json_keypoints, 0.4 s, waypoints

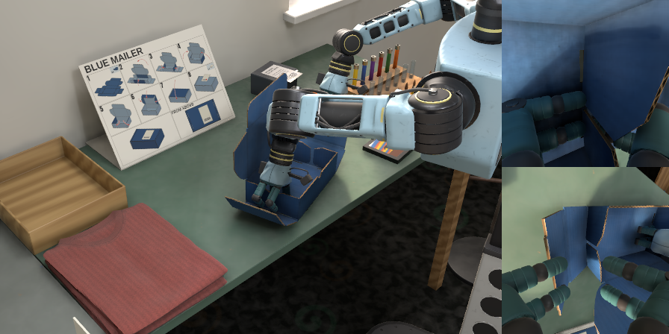R 445 -176 917, 4 42 -91, -3 91 42, 34, tips 19 -25 110, 19 25 110, -19 25 110, -19 -25 109. L 455 117 796, 0 42 -91, -1 91 42, 0, tips 19 9 108, 19 -7 105, -19 -7 105, -19 10 108. Base. Camera -128 1197 1807, 41 -70 -58, -86 -51 0
{"right": {"points": [439.4, -226.6, 1026.3, 445.3, -200.7, 906.2, 443.8, -151.9, 928.7], "thumb": [18.6, -24.9, 109.5], "index": [18.6, 25.1, 109.8], "middle": [-18.6, 24.9, 109.7], "ring": [-18.6, -25.0, 109.4]}, "left": {"points": [455.3, 66.7, 905.0, 454.7, 126.4, 800.5, 455.0, 108.3, 792.0], "thumb": [18.7, 9.1, 107.7], "index": [18.6, -6.8, 105.0], "middle": [-18.6, -6.8, 105.0], "ring": [-18.6, 9.7, 107.9]}, "base": [0.0, 0.0, 0.000]}

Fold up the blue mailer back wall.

{"right": {"points": [446.1, -319.4, 1011.3, 444.6, -287.0, 892.8, 443.7, -239.8, 917.7], "thumb": [18.6, -24.6, 109.8], "index": [18.6, 24.6, 110.0], "middle": [-18.6, 24.6, 109.9], "ring": [-18.6, -24.7, 110.0]}, "left": {"points": [454.3, 64.9, 895.9, 453.6, 128.4, 793.5, 453.8, 110.6, 784.4], "thumb": [18.7, 6.8, 106.1], "index": [18.6, -5.6, 105.5], "middle": [-18.6, -5.0, 105.3], "ring": [-18.6, 5.6, 105.5]}, "base": [0.0, -0.1, 0.000]}
